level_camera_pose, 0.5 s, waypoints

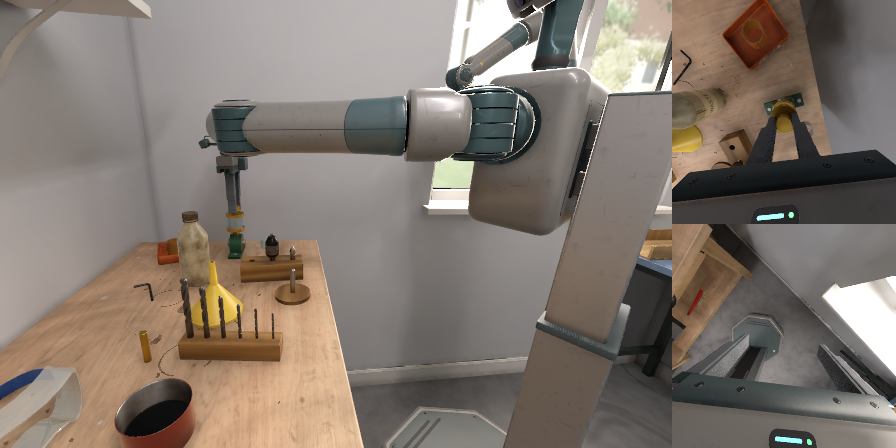R 396 83 1073, 0 100 0, 74 0 67, 128. L -313 254 927, 0 100 0, 0 0 100, 29. Base. Camera 407, 1 30 95, 100 -4 0
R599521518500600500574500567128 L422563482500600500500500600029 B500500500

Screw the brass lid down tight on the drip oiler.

L422564482500600500520500598000
